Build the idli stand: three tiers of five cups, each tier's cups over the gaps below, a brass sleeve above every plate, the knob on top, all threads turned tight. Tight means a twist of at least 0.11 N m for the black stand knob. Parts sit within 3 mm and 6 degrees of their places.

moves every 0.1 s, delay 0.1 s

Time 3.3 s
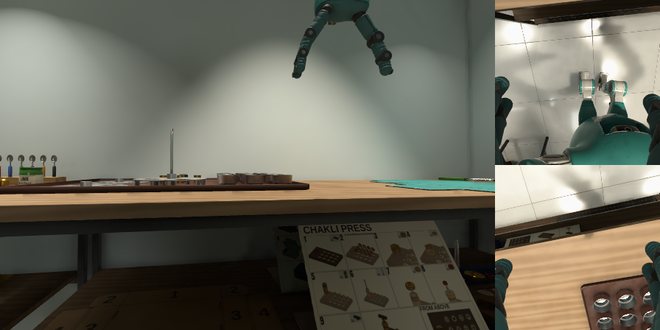C499 R545456344500600500400500500126t500425646i512574647m488574647e591423292 L459442305500600501600500501126t500575645i512426647m488426647e401420276 E500499

hold
R500497500 L500498500
R500491499e500498502 L500492499e500492498
R500484499e501493503 L500484498e500483496
R500478499501500500500e499487503 L500478499501500500500e501478496
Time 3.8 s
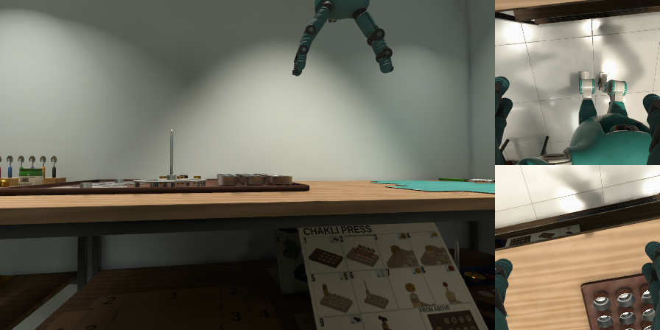C499 R545455344500600500400500500126t500425646i512574647m488574647e591424292 L459441305500600501600500501126t500575645i512426647m488426647e401421275 E500499

R499474499e496485502 L500474500e503477497
R499474500e495484501 L500473500e504477497
R500477500e496483500 L500478500e502479497
R500480500e498484500 L500481500e501480497
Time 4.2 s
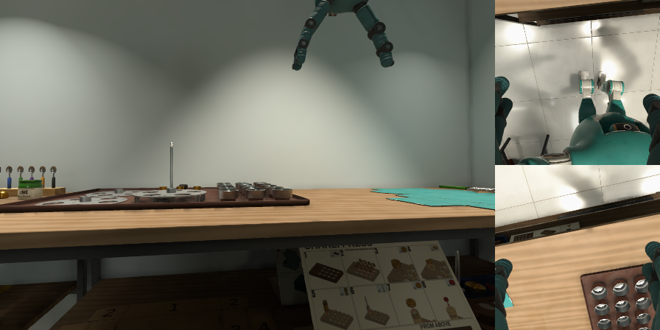C499 R545452343500600501400500500126t500425646i512574647m488574647e590427293 L459439304500600502600500501126t500575645i512426647m488426647e402420273 E500499

R500480500e497483500 L500480500e501479497
R500480500e497483500 L500479500e501479497
R500479500e497483500 L500479500e502479497
R500480501e497483500 L500480501e502480498
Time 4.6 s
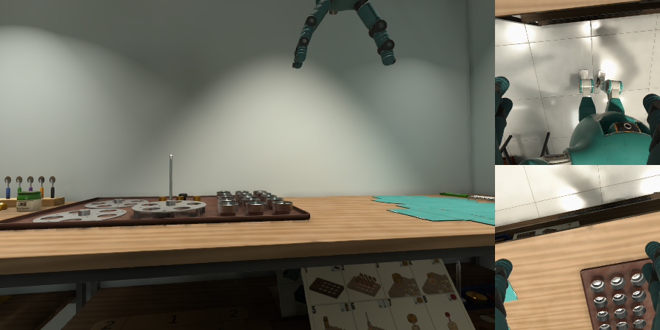C499 R545452342500600501400500500126t500425646i512574647m488574647e588427292 L459439303500600502600500501126t500575645i512426647m488426647e403419270 E500499

R500483501e498484500 L500483501e501481498
R500489501e500486500 L500488501e499482498
R500497502499500500500e501494502 L500496502499500500500e499490499
Le499498501
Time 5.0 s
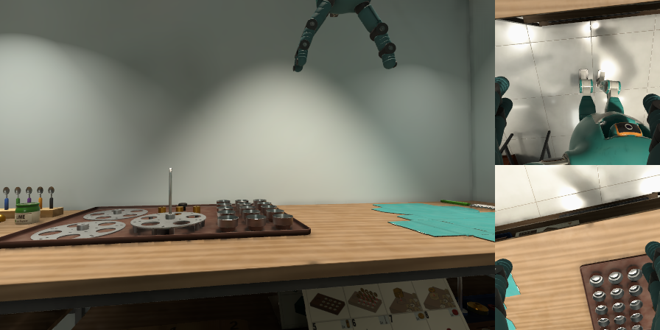C499 R545455341500600501400500500126t500425646i512574647m488574647e587430291 L459441302500600502600500501126t500575645i512426647m488426647e403420269 E500499

R500502501
hold
hold
hold
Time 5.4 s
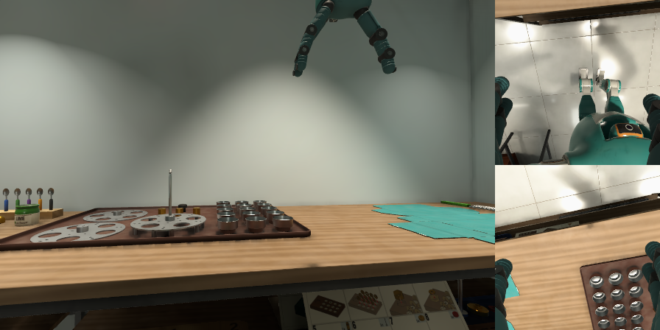C499 R545456342500600500400500500126t500425646i512574647m488574647e587431291 L459442303500600501600500501126t500575645i512426647m488426647e403420269 E500499

B503502497
B508507490
R500500501 B515513481
B521519473
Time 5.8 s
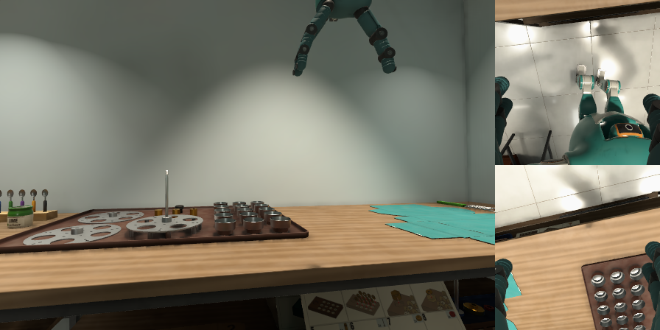C499 R545456342500600500400500500126t500425646i512574647m488574647e587431291 L459442303500600501600500501126t500575645i512426647m488426647e403420268 E500499

B527523466
B533527461
B537530456
B539531452
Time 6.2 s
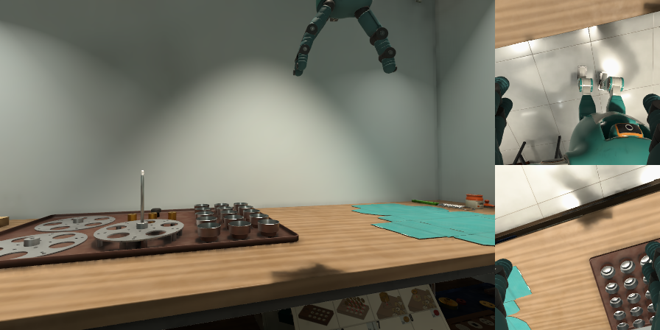C499 R545456342500600500400500500126t500425646i512574647m488574647e588431291 L459442303500600501600500501126t500575645i512426647m488426647e403420266 E500499

B540532451
B540533451
B540532451
B538531454
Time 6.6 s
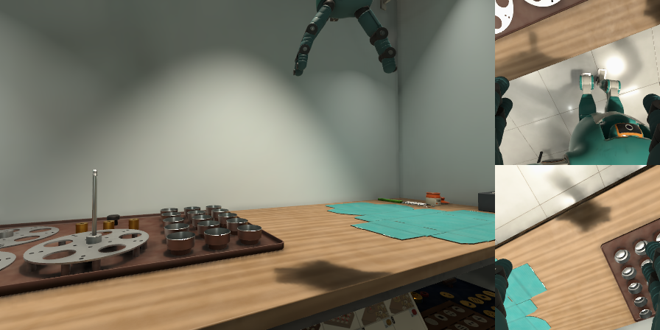C499 R545456342500600500400500500126t500425646i512574647m488574647e588431291 L459442303500600501600500501126t500575645i512426647m488426647e403420265 E500499

B534528458
B529524463
B524520469
B519516477
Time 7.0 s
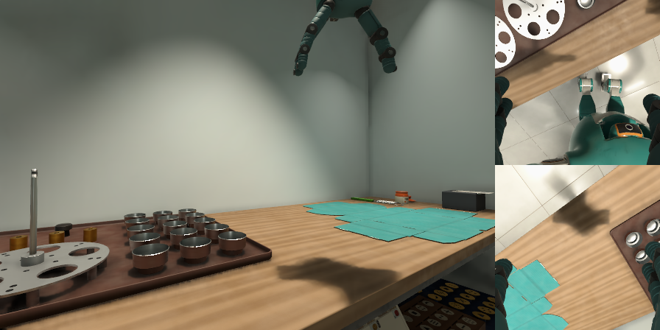C499 R545456342500600500400500500126t500425646i512574647m488574647e588431290 L459442303500600501600500501126t500575645i512426647m488426647e403420266 E500499

B512510485
B505505493
hold
hold
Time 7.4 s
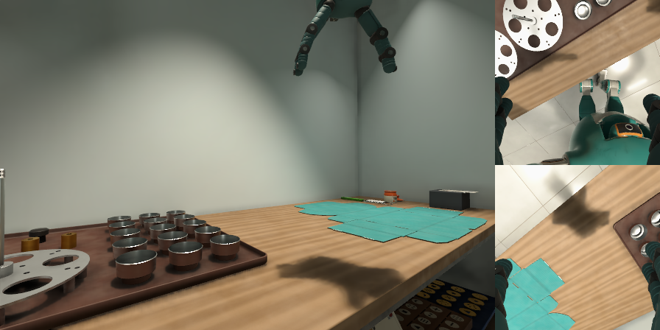C499 R545456342500600500400500500126t500425646i512574647m488574647e588431291 L459442303500600501600500501126t500575645i512426647m488426647e403420269 E500499

hold
hold
hold
hold
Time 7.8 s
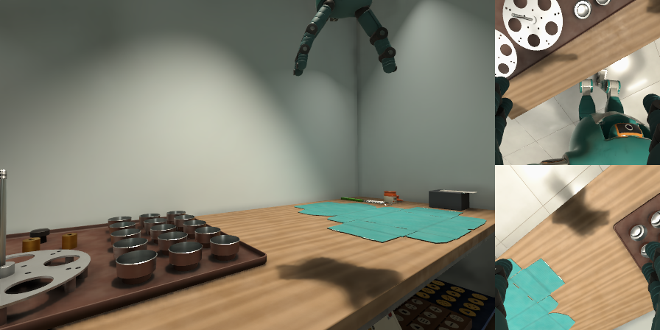C499 R545456342500600500400500500126t500425646i512574647m488574647e588431291 L459442303500600501600500501126t500575645i512426647m488426647e403420269 E500499

hold
E506503
E526513
E556529
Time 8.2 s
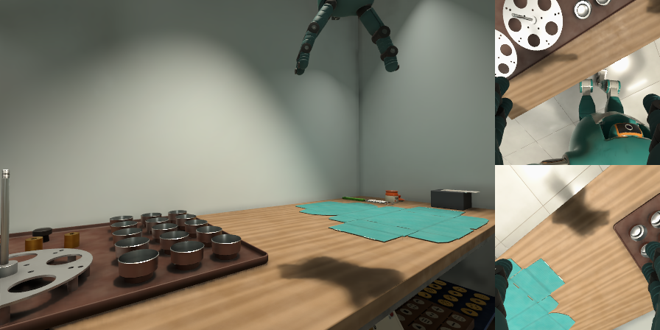C500 R549455340500600500400500503126t500425646i512574647m488574647e590430288 L461442304500600501600500498126t500575645i512426647m488426647e404420272 E502500

E583542
E592547
E580540
E550526
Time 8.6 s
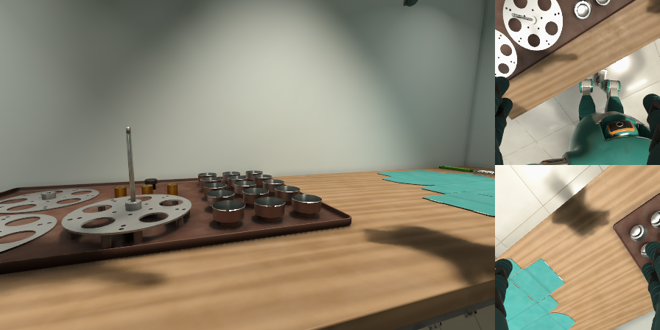C509 R582451320500600500406500534126t500425646i512574647m488574647e605426258 L488438313500600501594500467126t500575645i512426647m488426647e423416301 E520509

hold
hold
hold
hold
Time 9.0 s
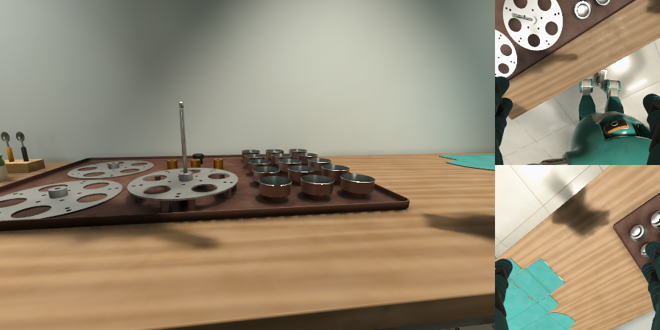C513 R593450310500600500411500546126t500425646i512574647m488574647e608425245 L499436315500600501589500455126t500575645i512426647m488426647e433414310 E527513

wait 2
R498496502500498500500t500505500i500495500m500495500 L501501505t500495500i500505500m500505500
R495495505501495499500t500512500i500488500m500488500 L503504511499501501500t500488500i500512500m500512500e503500501
R488507510503490499500e496496501 L506520520497501502500t500488500i500512500m500512500e504506506
R483522515504485499500t500510499i500490499m500490499e500501501 L508538527496501502500t500490500i500511500m500511500e503515512
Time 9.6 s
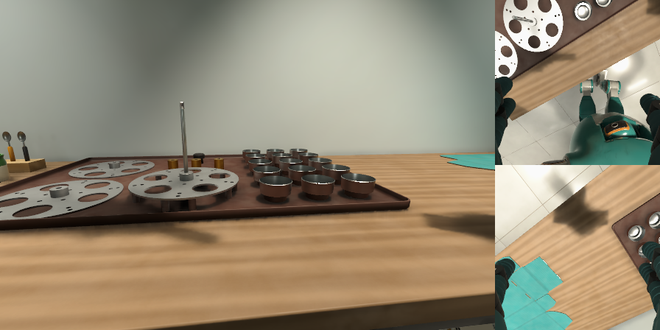C513 R592449311501600500409500542121t500430646i512568647m488568647e607424246 L499437317500600500589500455121t500570646i512432647m488432647e434414311 E527513

R481530518505482498500t500507500i500489500m500489500 L508547530496501502500t500493500i500511500m500511500
R481531519505481499500t500506500i500489500m500489500 L508547530497501501500t500494500i500511500m500511500
R481530518505482500500t500506500i500488500m500488500 L508547529497501501500t500495500i500511500m500511500
R481530517505482500500t500506500i500496500m500496500 L508547528496502502500t500494500i500504500m500504500
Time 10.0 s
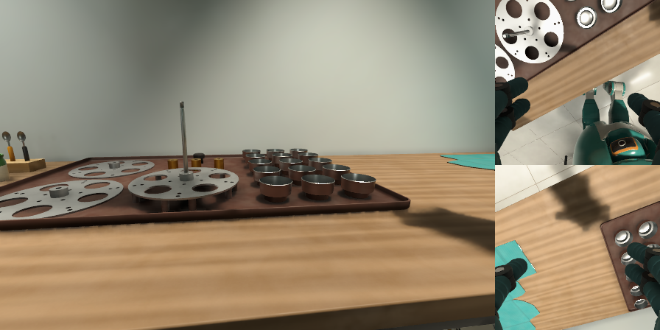C513 R584460318502600507402500518096t500441646i512554647m488554647e607427248 L503456329497600494588500453096t500558646i512446647m488446647e436422317 E527513

R481531517506482500500t500507500i500495500m500495500 L509547528496502502500t500493500i500504500m500504500e512518512
R481532518506482500500t500508500i500497500m500497500 L509547529497501502500t500492500i500504500m500504500e514517511
R481531518505482501500t500501500i500496500m500496500 L508547529497501502500t500499500e516519511
R481531518505482501500t500512500i500486499m500486499 L508548528497501502500t500488500i500513499m500513499
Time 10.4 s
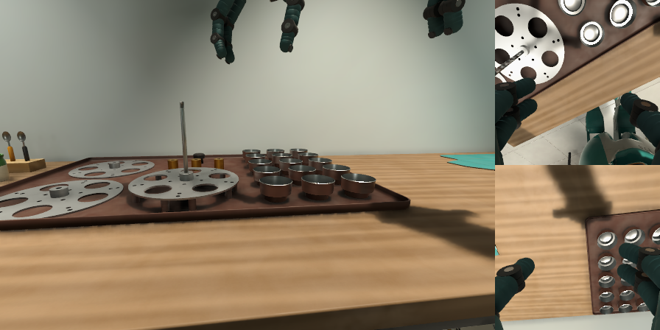C513 R576474326499599516400500490081t500449646i512547647m488547647e608434252 L506476342493599488587500451082t500551646i512452647m488452647e441431323 E527513

R481532517505482501500t500502500i500499500m500499500 L508548528497501502500t500498500i500501500m500501500
R482531518505482502500t500508500i500495500m500495500 L508547528497502502500i500501500m500501500
R482532518505482503500t500498499i500506500m500506500 L508547528497502502500t500502499i500495500m500495500
R482532518505482503500 L508546526498501501500
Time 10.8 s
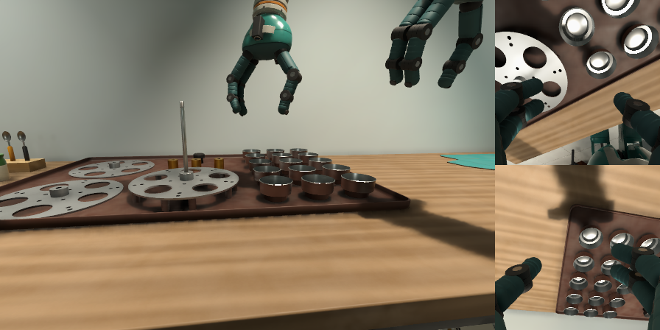C513 R567488334492597521407500463069t500455646i512541647m488541647e606442257 L510497355489598482586500449071t500546646i512458647m488458647e451442328 E527513

R481532518505482503500t500497500 L505537519499501501500
R481533518505482503500 L503524511
R482534518505482503500 L501511505500500500500
R483533517504483503500
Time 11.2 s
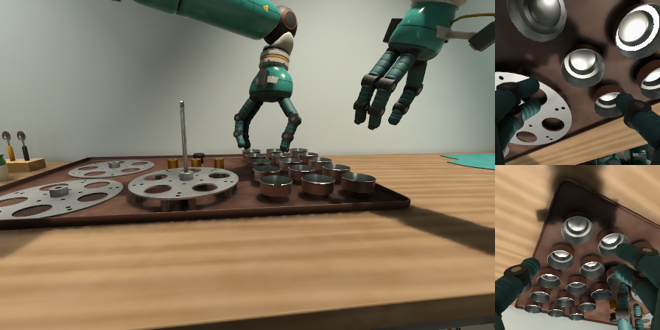C513 R558502342481595524421500439074t500454646i512545646m488545646e604453263 L512514363487597479585500448074t500546645i512455646m488455646e460452330 E527513

R488525512503489502500
R494516506502494501500
R498507502
L501500499
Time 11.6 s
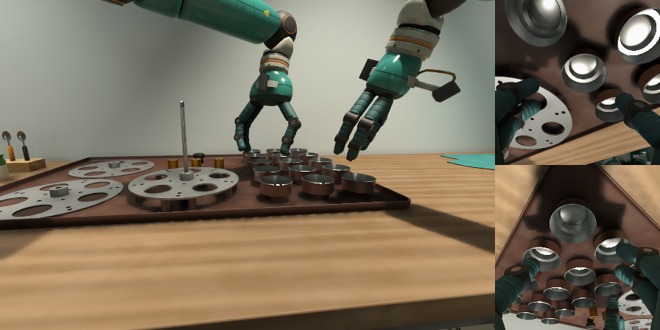C513 R553513348473593524434500425075t500453646i512545646m488545646e600461267 L512514363487597479585500448074t500546645i512455646m488455646e460452330 E527513

hold
L500500500
L500501500
R500500500 L502508500
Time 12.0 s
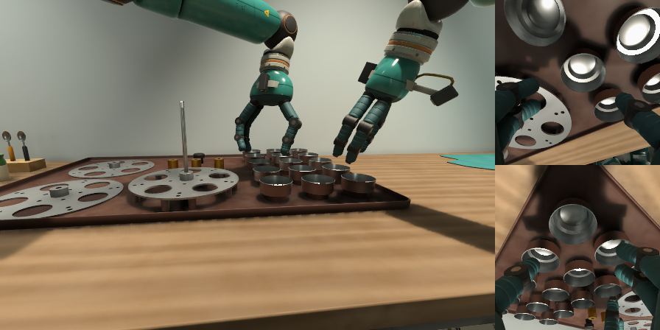C513 R553514348473593524434500425075t500453646i512545646m488545646e600462267 L512514363487597479585500448074t500546645i512455646m488455646e460452330 E527513

L505515500
L505516499
L503512499
L502506500
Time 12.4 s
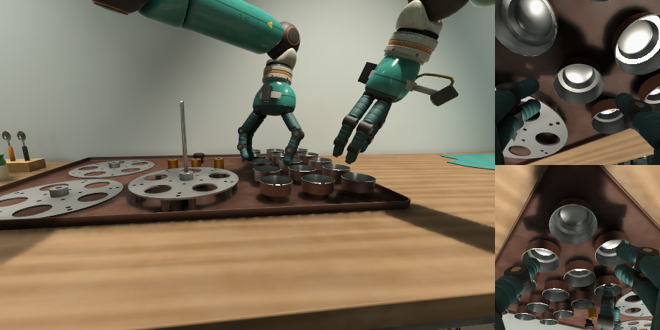C513 R553514348473593524434500425075t500454646i512545646m488545646e600462267 L514520363487597479585500448074t500546645i512455646m488455646e462455330 E527513

hold
L500500500
hold
L500501500t500495500i500504500m500504500
L499507500t500488500i500512500m500512500
L499514499t500488500i500512500m500512500
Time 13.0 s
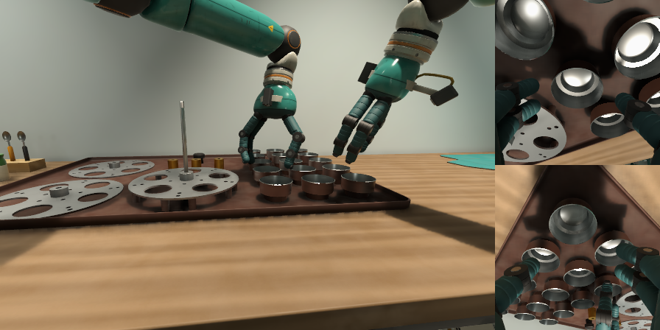C513 R553514348473593524434500425075t500454646i512545646m488545646e600462267 L514521363487597479585500448073t500546645i512455646m488455646e462456331 E527513

L499513499t500488500i500512500m500512500
L500508500t500498500i500501500m500501500
L500504500t500495499i500504499m500503499
L500502500t500491498i500506499m500506499
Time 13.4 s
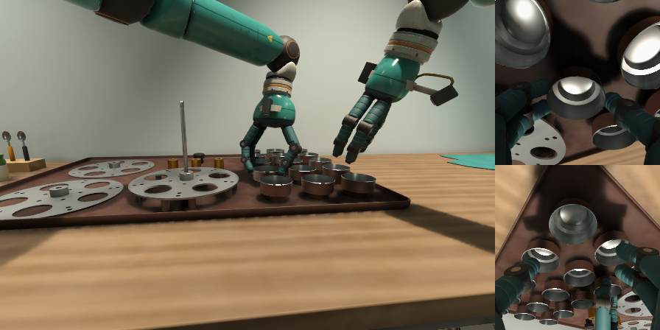C513 R553514348473593524434500425075t500454646i512545646m488545646e600462267 L514526363487597479585500448051t500534645i512467647m488467647e462458331 E527513

Lt500489498i500508499m500508499
Lt500489498i500509499m500509499
Li500509499
Lt500489498m500509499
hold
L500498500
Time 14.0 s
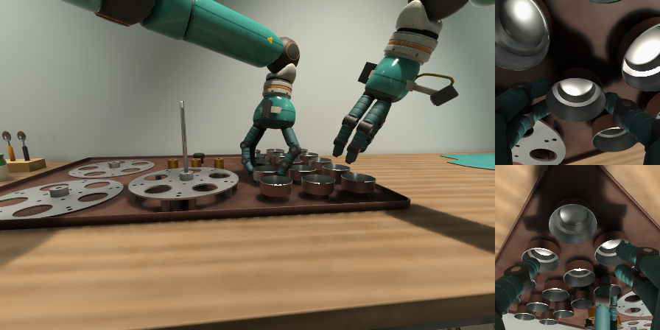C513 R553514348473593524434500425075t500454646i512545646m488545646e600462267 L514526363487597479585500448048t500533645i512468646m488468646e462458331 E527513

L500488500e500492499
L496477500e496486499
L480472498e479481500
L463475496
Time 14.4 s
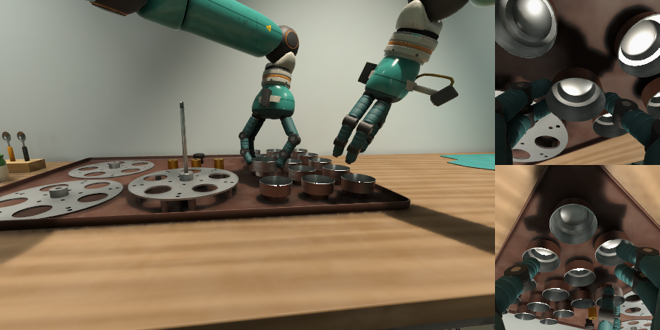C513 R553514348473593524434500425075t500454646i512545646m488545646e600462267 L512520363487597480585500448048t500533645i512468647m488468647e461455331 E527513

L451487495
L450502494
L465511495
L483511498
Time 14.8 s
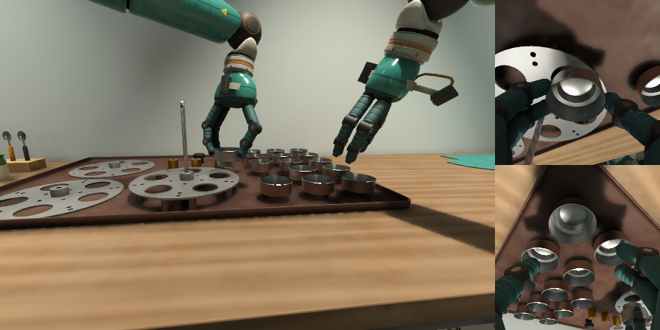C513 R553514348473593524434500425075t500454646i512545646m488545646e600462267 L492516360488597480585500448048t500533645i512468647m488468647e441450329 E527513

L494507500
hold
hold
R500501500t500504500i500496500m500496500
R501503500 L501500499
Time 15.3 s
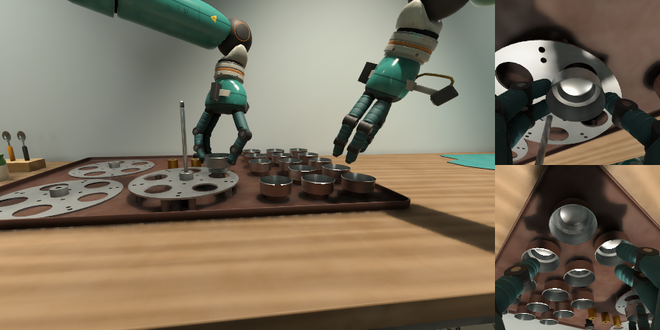C513 R553514348473593524434500425075t500454646i512545646m488545646e600462267 L489519360487597480585500448048t500533645i512468647m488468647e437451329 E527513

R502504499t500516498i500487499m500487499 L502501499500500501500
R502505499t500504499i500497500m500497500 L502502499
R503505499t500499500i500501500m500501500 L501503499
R503505499i500504501m500504501 L500504500
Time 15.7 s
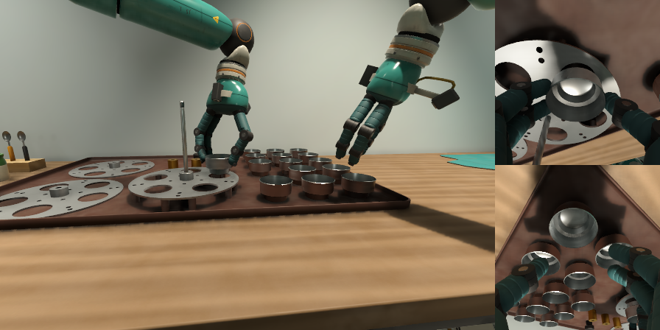C513 R553515348473593524434500425056t500464645i512537646m488537646e600463266 L490519360487597480585501448048t500533645i512468647m488468647e438451329 E527513

R502505499 L500504500
R502505499i500501500m500501500 L500503500
R502505499 L500503500
R502505499 L500504500
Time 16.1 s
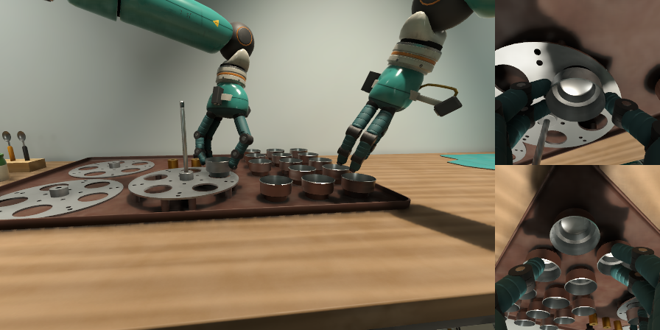C513 R554518347473593524434500425065t500459646i512541647m488541647e601464266 L490521360487597480585501448048t500533645i512468647m488468647e438451329 E527513

R502505499 L500504500
R503505499 L500503500
R502505499 L500503500
R502505499 L500503500
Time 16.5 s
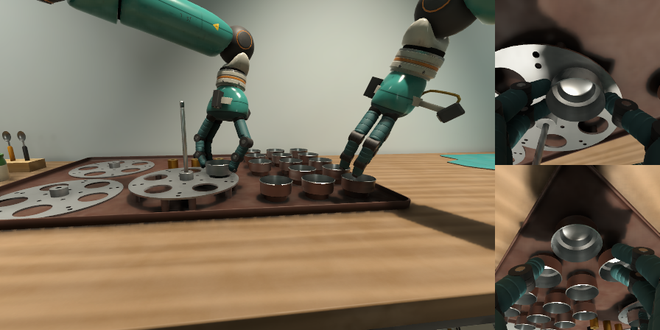C513 R556520347473593524434500425066t500458646i512541646m488541646e602465265 L490523360487597480585501448048t500533645i512468647m488468647e438452329 E527513

R501504499 L500503500
hold
hold
hold
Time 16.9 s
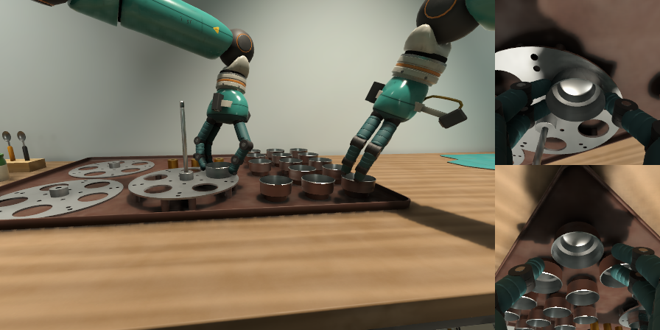C513 R556521346473593524434500425066t500458646i512541646m488541646e603466265 L490524360487597480585501448048t500533645i512468647m488468647e438453329 E527513

R501508500t500508500i500492500m500492500 Lt500495499i500505499m500504499
R501515501t500512500i500488500m500488500 Lt500500499i500501500m500501500
R500514500i500488500m500488500 Lt500501500i500498500m500498500
R500508500t500503500i500497500m500497500 L500499500t500502500i500497500m500497500
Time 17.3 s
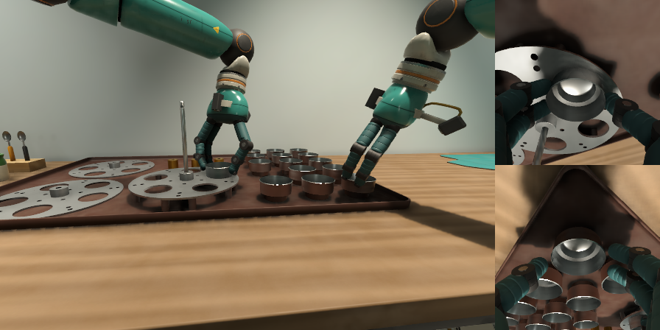C513 R556525347473593524434500425054t500464646i512535647m488535647e603467265 L490524360487597480585501448049t500534645i512467647m488468647e438453329 E527513

R500505500t500506498i500497499m500497499 Lt500503500i500496500m500496500
Rt500511498i500494499m500494499 Lt500507500i500493500m500493500
Rt500511498m500493499
R500498500t500512498i500492499m500490499 L500498500
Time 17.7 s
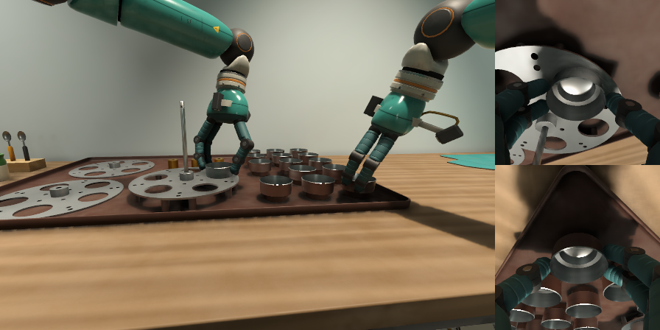C513 R556527347473593524434500425049t500467645i512533646m488533646e602469265 L490523360487597480585501448057t500537645i512463647m488464647e438453329 E527513

R500487499i500491499 L500489500
R497474498m500490498 L501480502501500499500
R487463493 L506480513505503497500e501489497
R475461486 L511485525509506494500e505492499
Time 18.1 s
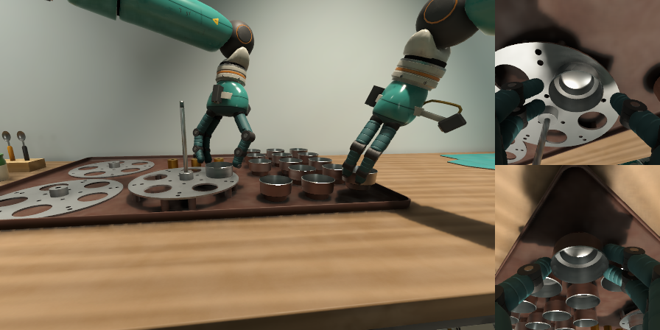C513 R556521346473593524434501425048t500467645i512533647m488533647e603466265 L490519360487597480585501448065t500541645i512459647m488460647e437451329 E527513

R463469481 L515493533511508492500e507499501
R454481480 L516498536512509491500e505503501
R448492482 L515502536513509490500e504504502
R446498486499500501500 L515502537513509489500
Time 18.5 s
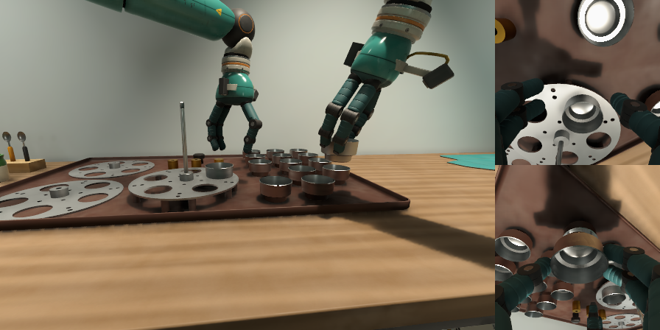C513 R540508339474593524434501425048t500467646i512532647m488533647e601457266 L496515374497600496579500439065t500541645i512459647m488460647e440450329 E527513

R445505490 L516503537512509489500
R445507496 L516502537511509488500
R446511501 L515505537511509488500
R447512505 L514506535510508489500
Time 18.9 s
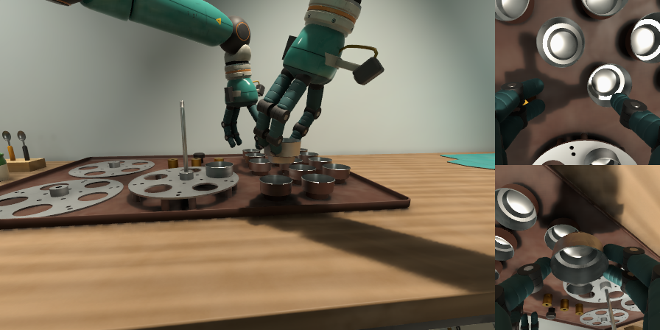C513 R516509334473593524434500425048t500467646i512532647m488533647e588456272 L504515391514598513570500428065t500541645i512459647m488460647e442453330 E527513

R447515509 L511508524507506492500
R451517512 L505508512504503495500
R465515510 L502505505
R480512506
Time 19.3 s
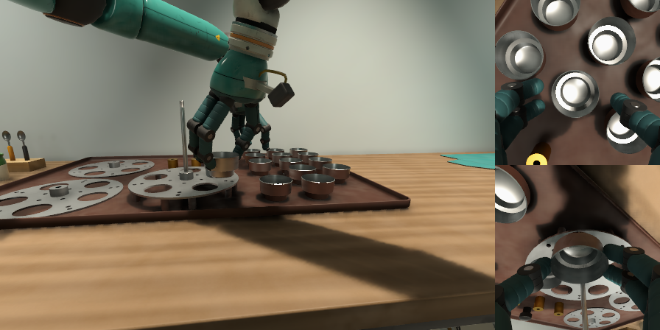C513 R493515338473593523434499425048t500467646i512532647m488533646e567460278 L508518402527594522563500422065t500541645i512459647m488460647e445459331 E527513

R492507503 L501500499501500500500
hold
hold
hold
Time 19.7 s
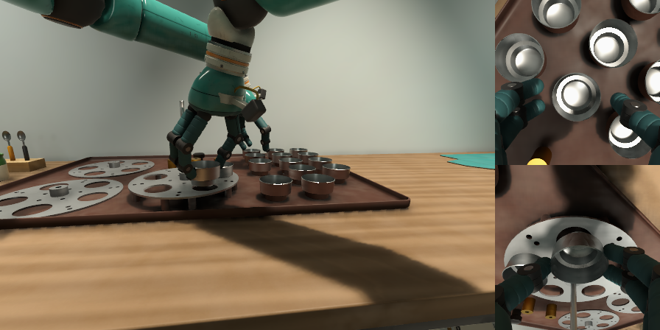C513 R488519339473593523434499425048t500467646i512532647m488533646e561462279 L508519402528593523563500422065t500541645i512459647m488460647e444459331 E527513

hold
R501500502500500499500 L500502500
R501501504500500498500 L500504500
R500503503 L500505500
R500504501 L499505500
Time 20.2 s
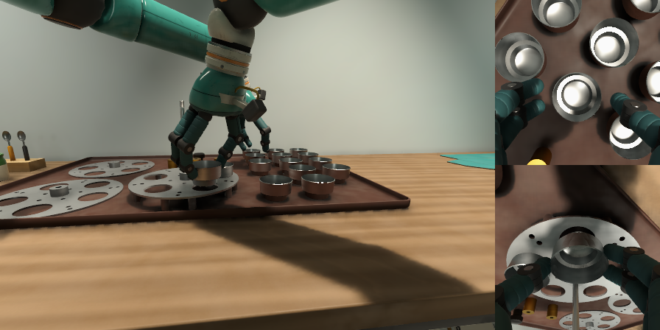C513 R488519340474594524434500425048t500467646i512532647m488533646e560462279 L508520402528593523563500422065t500541645i512459647m488460647e444459331 E527513

R500505500 L500506499
R500505500 L500506499
R500505500 L500506500
R500505500 L500506500
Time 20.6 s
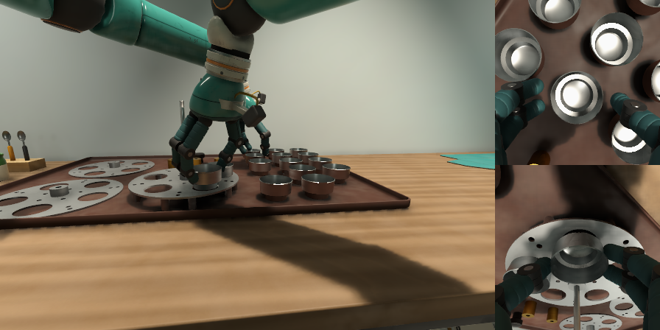C513 R488521341474594524434501425048t500467646i512532647m488533646e560463279 L508522402528593523563500422065t500541645i512459647m488460647e444460331 E527513

R500505499 L500506500
R500504499 L500505500
R500503500 L500504500
R500502500
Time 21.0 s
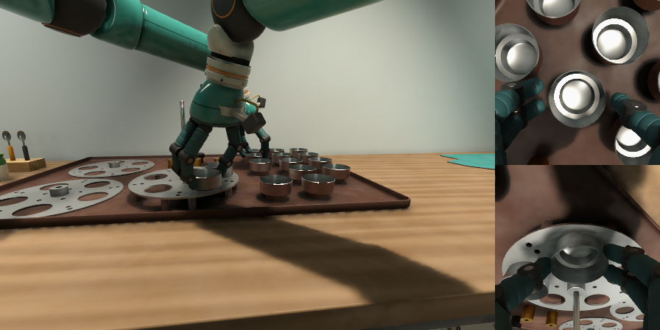C513 R488523340474594524434501425048t500467646i512532647m488533646e560464279 L508525402528593523563500422065t500541645i512459647m488460647e444462331 E527513

L500501500
hold
hold
Rt500507498i500494499m500494499 L500501500t500494500i500506500m500506500
Rt500502500i500499500m500499500 L500502500t500488500i500512500m500512500
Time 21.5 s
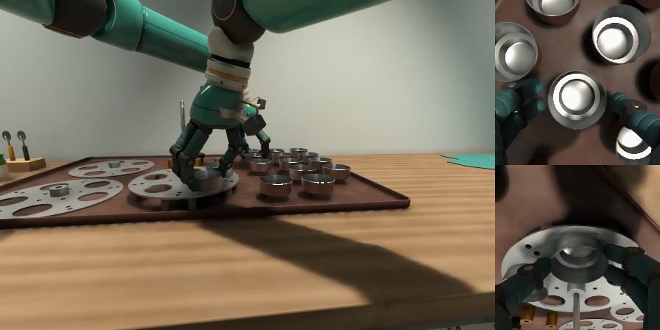C513 R488524340474594524434501425048t500467646i512532647m488533646e560464279 L508525402528593523563500422065t500541645i512459647m488460647e444462332 E527513

Rt500499500i500501500m500501500 Li500512500m500512500
Rt500498500i500503500m500503500 Lt500497500i500502500m500502500
Rt500497500i500504500m500504500 Lt500495499i500503499m500503499
Rt500494500i500505500m500505500 Lt500490498i500506499m500506499
Rt500493500i500506500m500506500
